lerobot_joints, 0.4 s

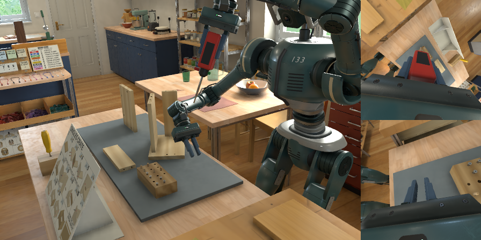R joints 24 43 -32 100 -89 71 -59, 439 -141 122, 5 75 -65, 100 -8 -2, 19. L joints 138 17 -102 74 -61 91 96, 488 49 555, 34 -7 -94, 58 -76 28, 42. Torso joints 440. Base. Camera 1048 878 737, -44 -82 -37, -87 49 -5
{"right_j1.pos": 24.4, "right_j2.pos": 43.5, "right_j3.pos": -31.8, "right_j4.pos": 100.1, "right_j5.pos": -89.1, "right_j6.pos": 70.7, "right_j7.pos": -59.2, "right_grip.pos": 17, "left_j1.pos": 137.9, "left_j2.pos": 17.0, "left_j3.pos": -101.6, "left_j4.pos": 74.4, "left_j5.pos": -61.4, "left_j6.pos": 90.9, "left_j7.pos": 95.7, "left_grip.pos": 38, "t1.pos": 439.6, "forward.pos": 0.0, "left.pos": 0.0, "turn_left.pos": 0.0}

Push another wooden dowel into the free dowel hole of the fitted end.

{"right_j1.pos": 48.0, "right_j2.pos": 37.8, "right_j3.pos": -45.0, "right_j4.pos": 81.4, "right_j5.pos": -105.6, "right_j6.pos": 86.9, "right_j7.pos": -55.7, "right_grip.pos": 17, "left_j1.pos": 138.0, "left_j2.pos": 17.1, "left_j3.pos": -101.5, "left_j4.pos": 74.3, "left_j5.pos": -61.4, "left_j6.pos": 90.9, "left_j7.pos": 95.6, "left_grip.pos": 29, "t1.pos": 439.7, "forward.pos": 0.0, "left.pos": -0.1, "turn_left.pos": 0.0}
